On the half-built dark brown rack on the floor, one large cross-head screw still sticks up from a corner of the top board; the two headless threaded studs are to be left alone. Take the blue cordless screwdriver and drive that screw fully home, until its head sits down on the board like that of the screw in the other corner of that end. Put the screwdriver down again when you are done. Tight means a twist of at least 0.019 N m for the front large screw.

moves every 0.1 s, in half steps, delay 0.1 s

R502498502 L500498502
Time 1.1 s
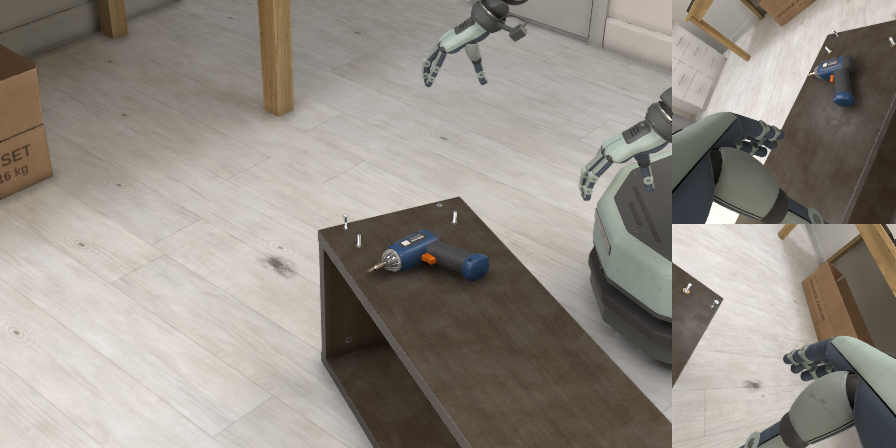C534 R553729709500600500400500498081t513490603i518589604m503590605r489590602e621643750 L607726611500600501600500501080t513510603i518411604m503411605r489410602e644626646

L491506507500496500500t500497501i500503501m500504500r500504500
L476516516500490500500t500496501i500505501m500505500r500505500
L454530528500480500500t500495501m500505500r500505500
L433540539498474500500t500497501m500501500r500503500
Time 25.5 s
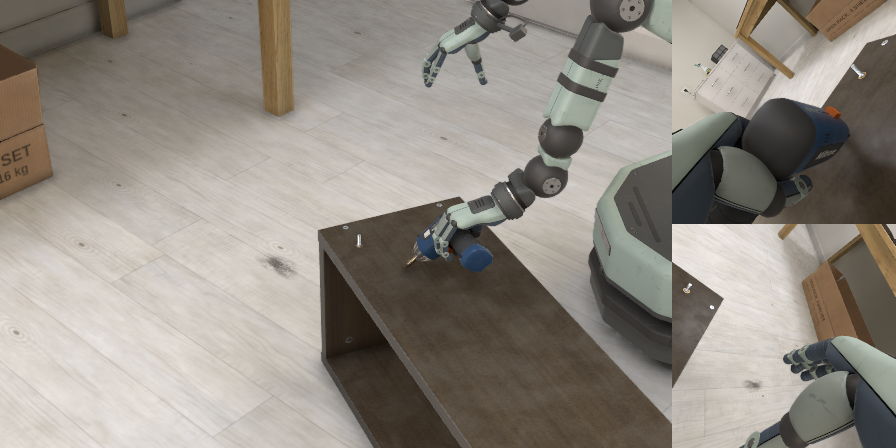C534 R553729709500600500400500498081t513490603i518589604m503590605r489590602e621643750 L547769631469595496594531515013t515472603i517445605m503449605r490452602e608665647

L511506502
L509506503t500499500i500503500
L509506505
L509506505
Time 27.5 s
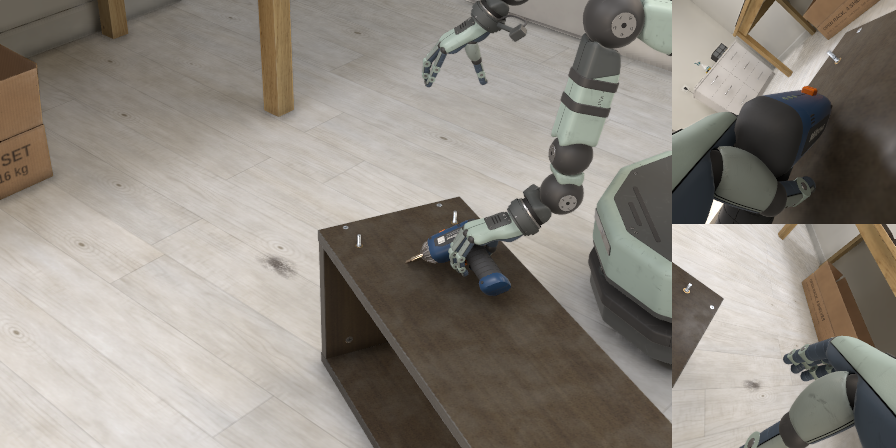C534 R553729709500600500400500498081t513490603i518589604m503590605r489590602e621643750 L555778633469595496594532516018t516475604i517441606m503447605r490452602e606672647

L506510501
L504508501
L504506501
hold
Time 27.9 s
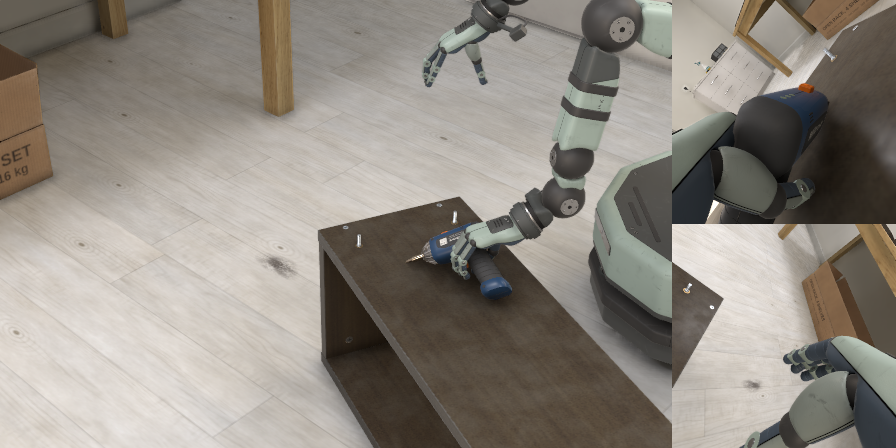C534 R553729709500600500400500498081t513490603i518589604m503590605r489590602e621643750 L555780633468595496593532516018t515475604i517440606m503448605r490452602e606674646

hold
L504502501
L506502501t499498500i500504500
L506502501t500501500i500501500m500499500
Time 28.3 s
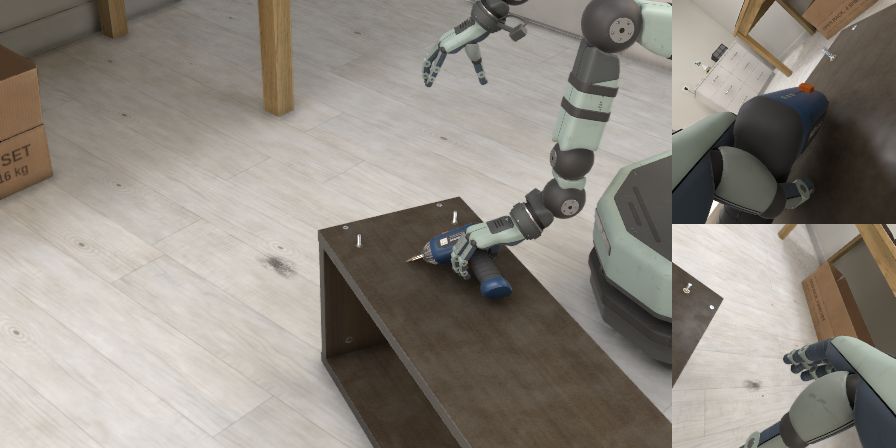C534 R553729709500600500400500498081t513490603i518589604m503590605r489590602e621643750 L556780634468595496593532516019t515475604i517440606m503447605r490452602e605674646

L508500501i500500499r500499500
L508500501t500501500i500500499m500499500
L506496501m500499500r500498500
L504494501499502496500t500501500i500499500m500498500r500497500
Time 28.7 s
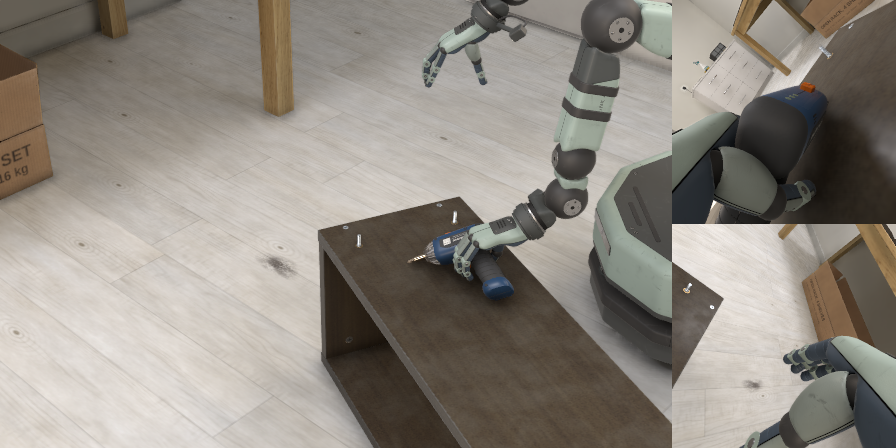C534 R553729709500600500400500498081t513490603i518589604m503590605r489590602e621643750 L557781634469595496594531515023t515477604i517437606m503446605r490451602e606674647

L504494501501502492500t499506500i500496500m500493500r500493500
L504494501500500490500t498511500i500493500m500489500r500489500
L504494501501500492500t498516500i501490500m500487500r500484500
L504494501501500492500t498518499i501491499m500488499r500482500
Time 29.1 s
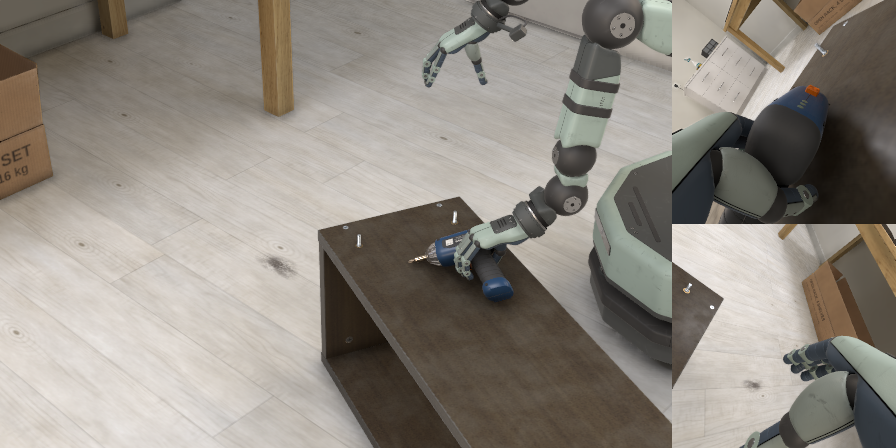C534 R553729709500600500400500498081t513490603i518589604m503590605r489590602e621643750 L558780634474596496595526515034t514483604i517433606m503439606r490445602e606672647

L504494501501500492500t498519498i501492499m500487499r500485500
L504496501502502489500t499514499i500492500m500488500r500486500
L504498501502502489500t500508500i500490500m500489500r500488500
L504496501501500492500t500501501i500494500r500491500
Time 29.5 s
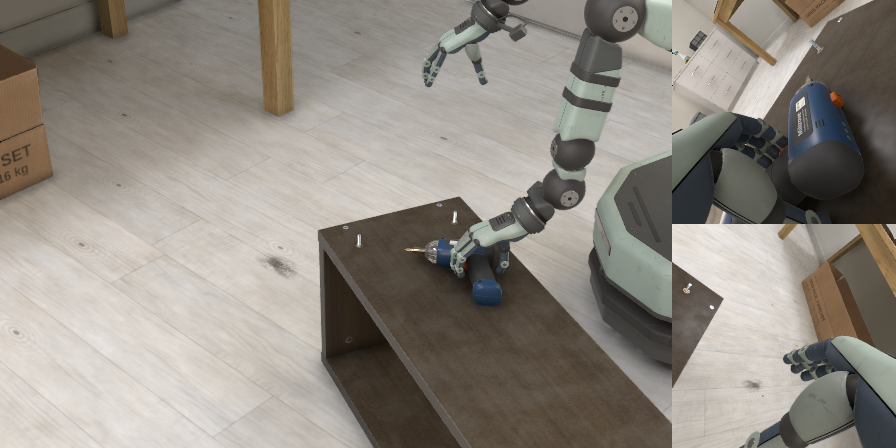C534 R553729709500600500400500498081t513490603i518589604m503590605r489590602e621643750 L559780634480598497597520514069t512504603i518422605m503423605r490425602e607670647

L504494501501500492500i500498500
L504484501501500492500
L504470499500500490500
L506454497502502488500t501499500
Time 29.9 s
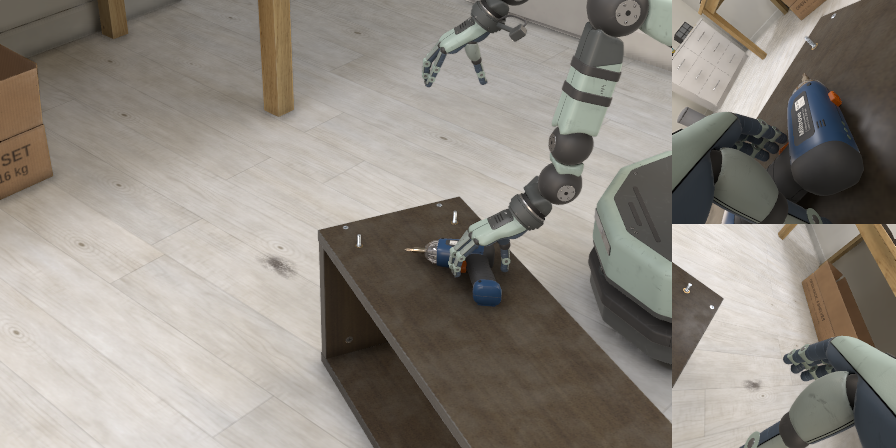C534 R553729709500600500400500498081t513490603i518589604m503590605r489590602e621643750 L560778634487599498598513514076t512506604i518416605m503417605r490417602e607667648

L511446494502502486500
L522448484502500488500
L532456475502500489500
L530468475
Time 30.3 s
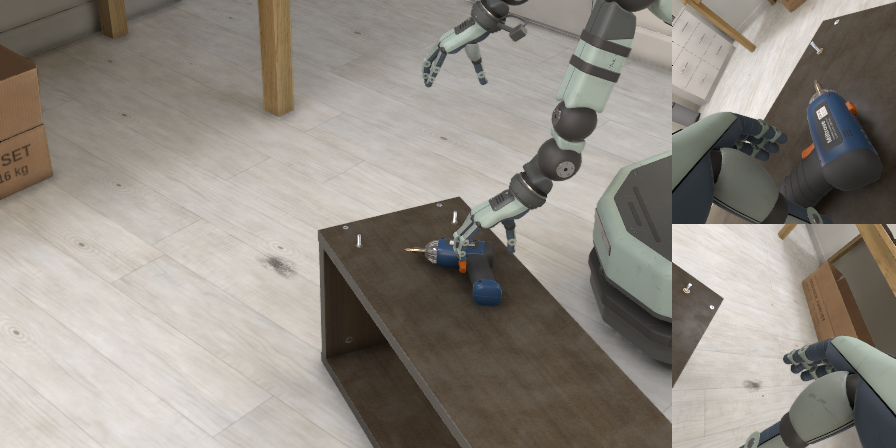C534 R553729709500600500400500498081t513490603i518589604m503590605r489590602e621643750 L563768633496600499599504514075t513505604i518417605m503417605r490416602e612656647

L523478482499500496500
L513488490
hold
hold
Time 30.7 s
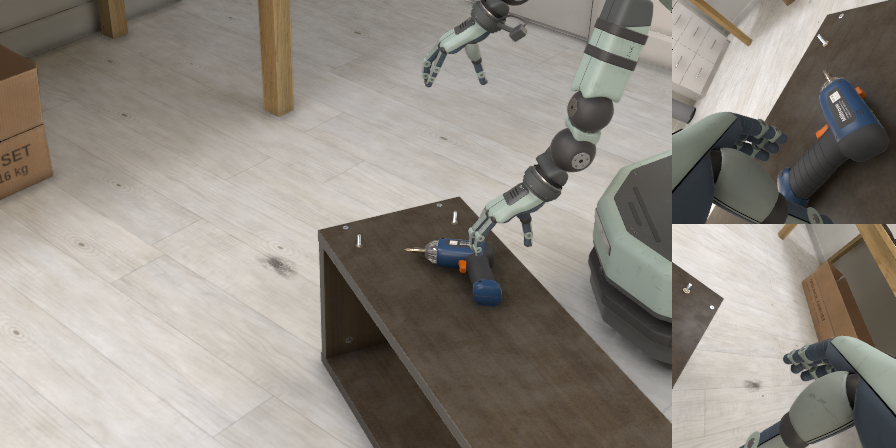C534 R553729709500600500400500498081t513490603i518589604m503590605r489590602e621643750 L568763628500600500599500514075t513505604i518417605m503417605r490416602e616651645

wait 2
L500500502500502500500
L491506507500506500500
L478516516500510500500
L464526526500516500500
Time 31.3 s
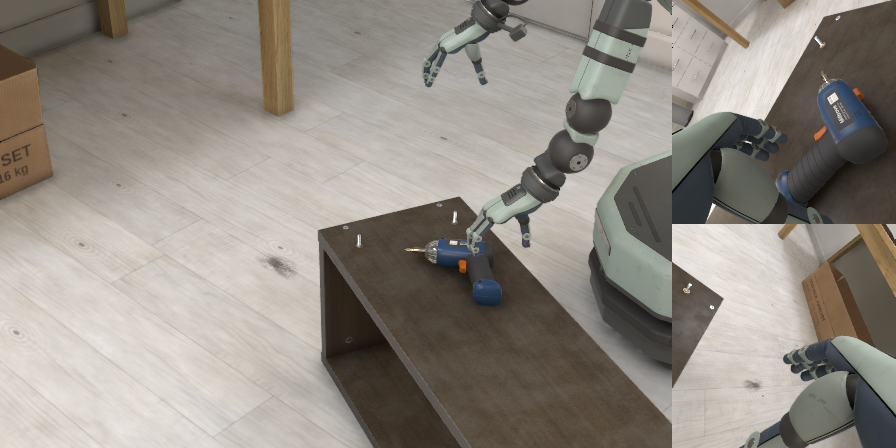C534 R553729709500600500400500498081t513490603i518589604m503590605r489590602e621643750 L566764629500600500599500511075t513505604i518417605m503417605r490416602e615652645

L456534531500520500500
L466546526500518500500
L480556515500510500500
L493552505500504502500
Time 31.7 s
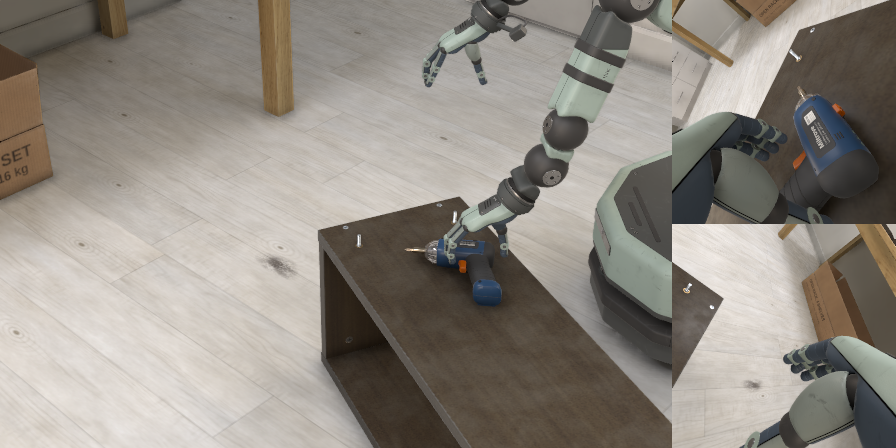C534 R553729709500600500400500498081t513490603i518589604m503590605r489590602e621643750 L559774635501600500600499498075t513505604i518417605m503417605r490416602e610661645

L498540502
L502524500
L502514500
L502508500
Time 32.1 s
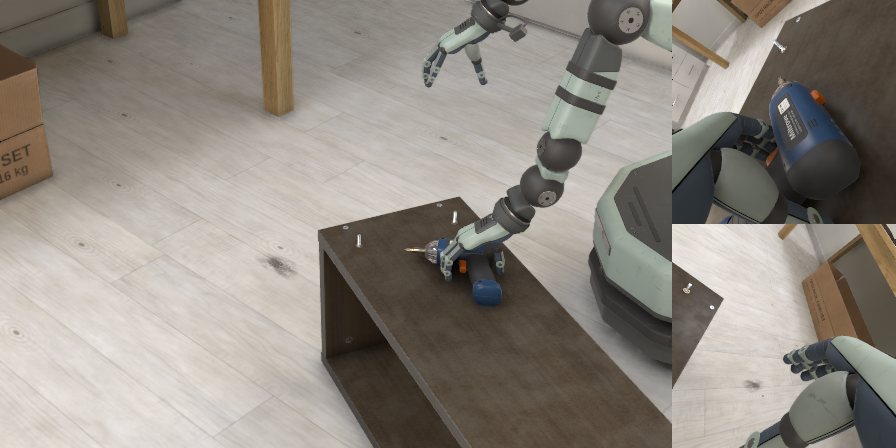C534 R553729709500600500400500498081t513490603i518589604m503590605r489590602e621643750 L558782635500600500600500497075t513505604i518417605m503417605r490416602e607669644

L500504502
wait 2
L502504500500500498500m501499501
hold
Lt500496501i500502500m500502501r500501500
L502502502t500493500i500505500m500506500r500504500
L502500502
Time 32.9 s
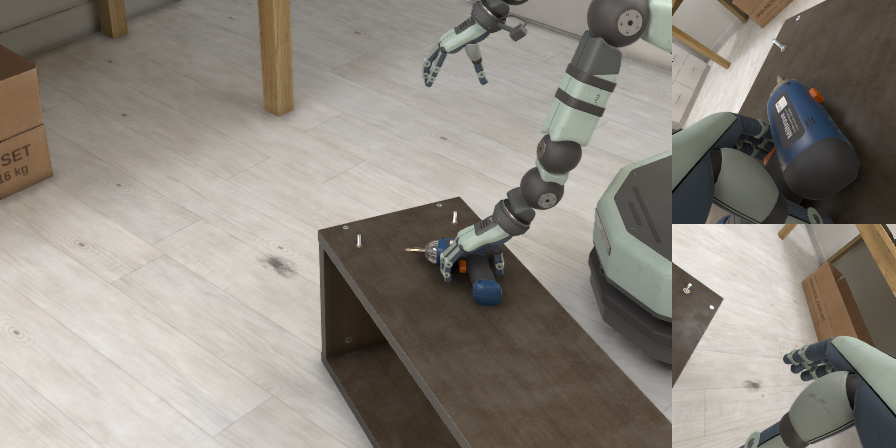C534 R553729709500600500400500498081t513490603i518589604m503590605r489590602e621643750 L558782635499600500600501497074t513504604i518417605m503418605r490416602e607670644

Li500504500r500504500
Lt500494500i500505500m500506500r500505500
L502498500t500493501
Lt500493501i500505500m500505501r500505500
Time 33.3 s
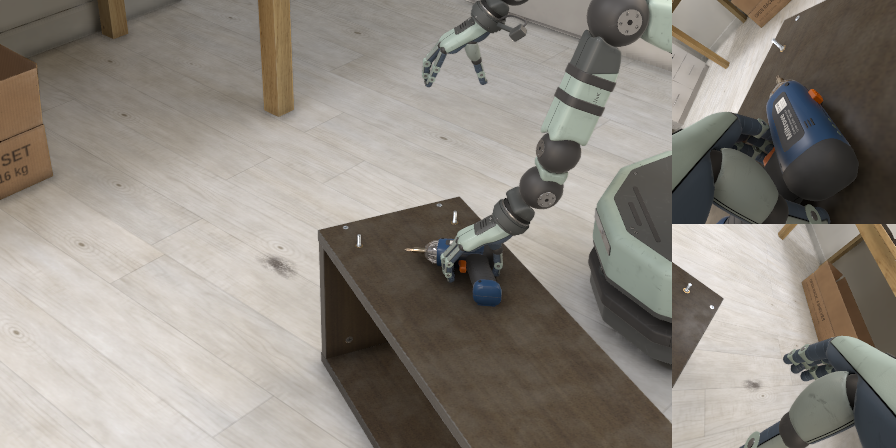C534 R553729709500600500400500498081t513490603i518589604m503590605r489590602e621643750 L558782635500600500600500497061t513498604i518424605m503424605r490423602e607670644

Lt500494500i500505500m500505500r500505500
Li500505500m500505500r500505500
Li500505500m500505500r500505500
L502498500t500495500i500505500m500505500r500505500
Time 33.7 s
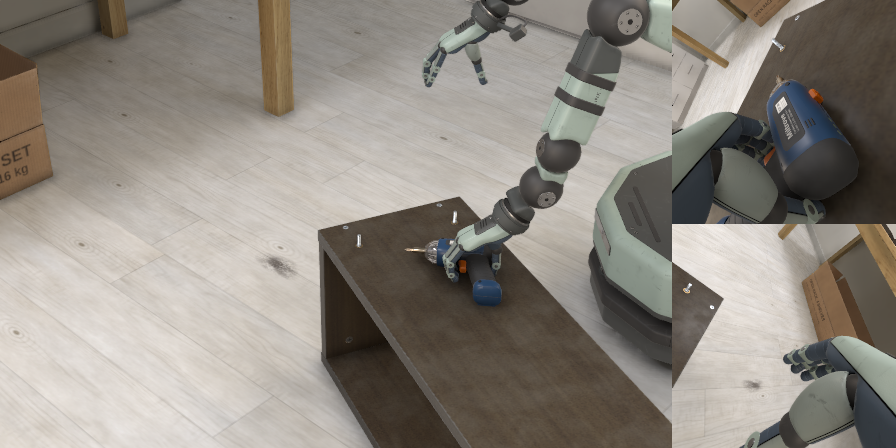C534 R553729709500600500400500498081t513490603i518589604m503590605r489590602e621643750 L558782635500600500600500497049t513492604i517430605m503431605r490429602e607670644

Lt499500500i500505500m500505500r500505500
Li500505500m500505500r500505500
Lt500501500i501500500m500505500r500505500
Li500499500m500505500r500505500
